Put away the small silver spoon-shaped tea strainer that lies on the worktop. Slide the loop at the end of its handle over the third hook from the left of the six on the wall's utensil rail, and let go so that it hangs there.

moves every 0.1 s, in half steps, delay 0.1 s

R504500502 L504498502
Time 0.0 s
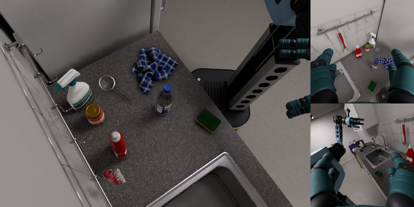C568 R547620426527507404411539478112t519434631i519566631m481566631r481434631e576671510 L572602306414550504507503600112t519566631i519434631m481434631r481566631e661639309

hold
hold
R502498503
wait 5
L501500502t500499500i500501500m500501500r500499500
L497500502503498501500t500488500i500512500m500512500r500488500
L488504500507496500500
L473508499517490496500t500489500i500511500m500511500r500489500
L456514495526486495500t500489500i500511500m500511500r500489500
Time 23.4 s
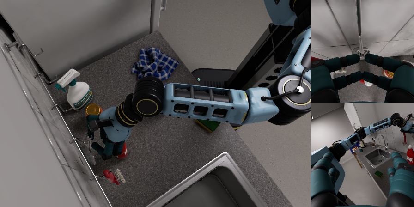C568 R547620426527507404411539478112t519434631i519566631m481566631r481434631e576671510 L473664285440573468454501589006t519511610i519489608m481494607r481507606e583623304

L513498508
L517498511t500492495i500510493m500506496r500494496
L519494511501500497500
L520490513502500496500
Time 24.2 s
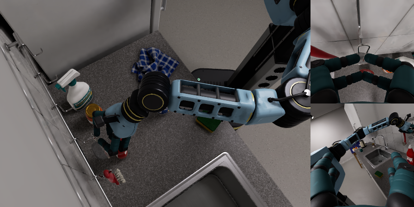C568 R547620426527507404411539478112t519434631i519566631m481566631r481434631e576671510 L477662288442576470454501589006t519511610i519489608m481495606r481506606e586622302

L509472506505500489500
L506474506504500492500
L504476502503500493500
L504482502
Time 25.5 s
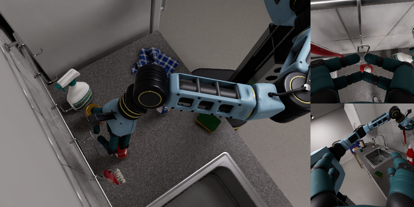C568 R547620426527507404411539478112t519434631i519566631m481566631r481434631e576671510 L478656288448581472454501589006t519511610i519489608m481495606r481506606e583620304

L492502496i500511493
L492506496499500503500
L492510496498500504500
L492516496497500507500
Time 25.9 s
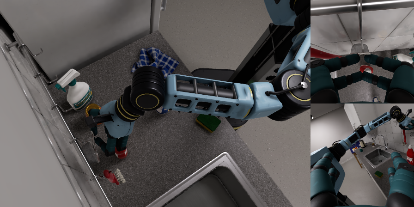C568 R547620426527507404411539478112t519434631i519566631m481566631r481434631e576671510 L476656287447580472454501589006t519511610i519488608m481495606r481506606e582621305

L492518496496500508500
L492518496496500508500
L496516498496500508500
L497514499497500509500
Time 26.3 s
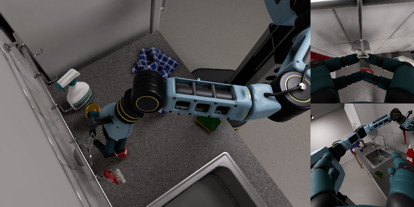C568 R547620426527507404411539478112t519434631i519566631m481566631r481434631e576671510 L475659286444577470454501589006t519511609i519488609m481495606r481506606e582622304

L500510500
L501508502497500507500
hold
hold
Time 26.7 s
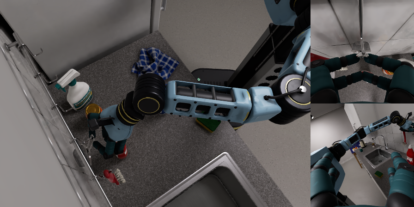C568 R547620426527507404411539478112t519434631i519566631m481566631r481434631e576671510 L474661286441574469454501589006t519510609i519488609m481495606r481506606e584623303

L503500501
hold
hold
hold
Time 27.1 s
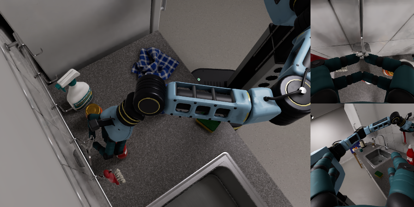C568 R547620426527507404411539478112t519434631i519566631m481566631r481434631e576671510 L474662285441574469454501589006t519510609i519488609m481495606r481506606e584623303

hold
L506494506
L511490509
L522484515
L530476521
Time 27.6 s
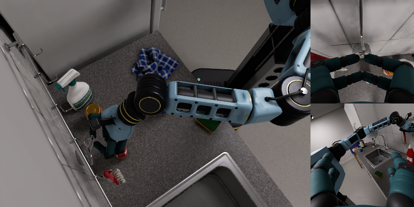C568 R547620426527507404411539478112t519434631i519566631m481566631r481434631e576671510 L475661286441574469454501589006t519510609i519488609m481495606r481506606e585623303

L541472526
L548472529
L556478527
L565484526
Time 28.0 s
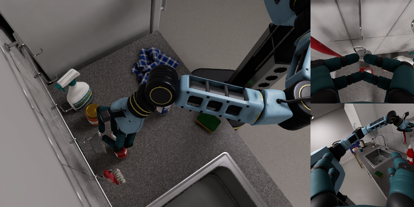C568 R547620426527507404411539477112t519434631i519566631m481566631r481434631e576671510 L481657290440574469454501589006t519510609i519487610m481495606r481506606e589623300

L583492527i500513490
L599502530502498499500
L613514533503492498500
L619528539504488495500
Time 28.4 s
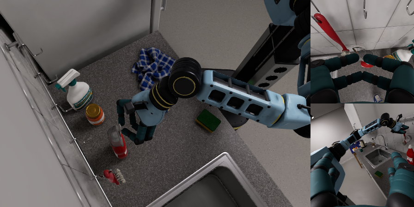C568 R547620426527507404411539477112t519434631i519566631m481566631r481434631e576671510 L494656294440574468453500588006t519509608i519487610m481495606r481506606e600624296

L615544544504482495500
L608560548506476494500i500514489
L598576550507468493500
L590586553509462492500
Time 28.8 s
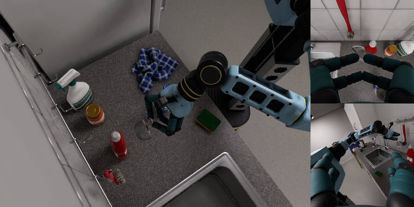C568 R547620426527507404411539477112t519434631i519566631m481566631r481434631e576671510 L515666302447576463442499582006t519509608i519487610m481495606r481506606e615627294

L586594554509458492500t500494496i500514488
L584596555509458492500
L583598553511456491500
L583598553511456491500
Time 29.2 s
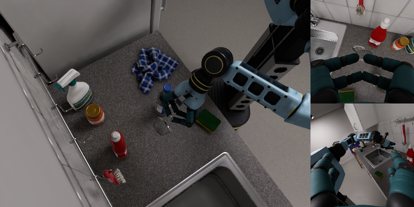C568 R547620426527507404411539477112t519434631i519566631m481566631r481434631e576671510 L528682311459580456425498566006t519509608i519487610m481495606r481506606e614628294

L583596553509456492500
L580594553509458492500
L578590549509460492500
L571586546509462492500e452512508
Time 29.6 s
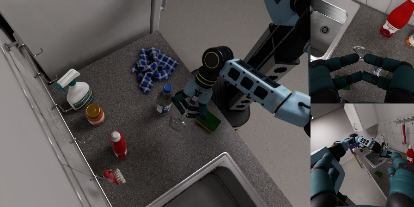C568 R547620426527507404411539478112t519434631i519566631m481566631r481434631e576671510 L541698319474584452411498545006t519510609i519487610m481495606r481506606e608630294

L561576539507468493500e453510509
L550568529507474496500
L535562517505480497500
L522558505503486498500
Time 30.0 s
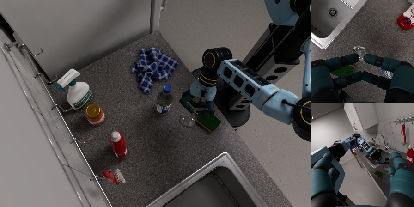C568 R547620426527507404411539478112t519434631i519566631m481566631r481434631e576671510 L550710324484586452405500530006t519510609i519487610m481495606r481506606e602632296

L507550481503492498500
L495538460506498498500
L488526441511500498500
L484518432517500496500t500494496i500514487
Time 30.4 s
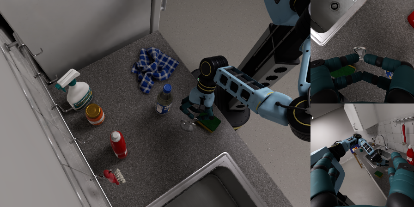C568 R547620426527507404411539478112t519434631i519566631m481566631r481434631e576671510 L550718319487588454404500527006t519510609i519487610m481495606r481506606e603632296

L480514427522500493500
L479516425526500492500
L479522428529500493500
L480528429532500493500
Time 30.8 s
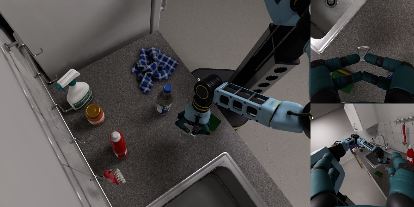C568 R547620426527507404411539478112t519434631i519566631m481566631r481434631e576671510 L547721307492594467404501527006t519511610i519489607m481495606r481506606e610631294

L481532431533500492500t500491494i500512491
L482536433535500491500i500510493
L483538434535500491500
L483542437537500490500t500490492i500509496
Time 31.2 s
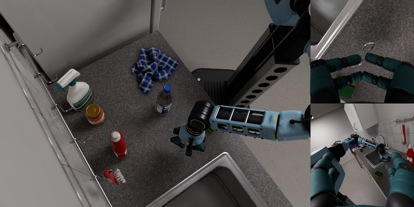C568 R547620426527507404411539478112t519434631i519566631m481566631r481434631e576671510 L544728296497599487404501527005t519512611i519491605m481495606r481506606e609631295

L485546441537500490500
L486552447537500490500
L486558454537500490500t500489491i500508497
L486560461536500493500e409552541
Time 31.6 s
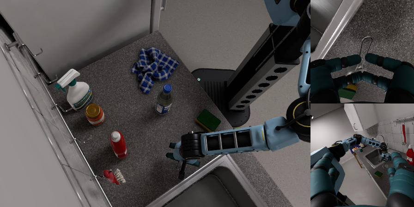C568 R547620426527507404411539478112t519434631i519566631m481566631r481434631e576671510 L542737287505600508404502527006t519512611i519490606m481495606r481506606e599635297

L488552472532500493500e419562548
L491540479527500497500e432568550
L495526489519500497500i500511493e450562547
L498516497513498498500t500493494i500509493m500505496r500495496
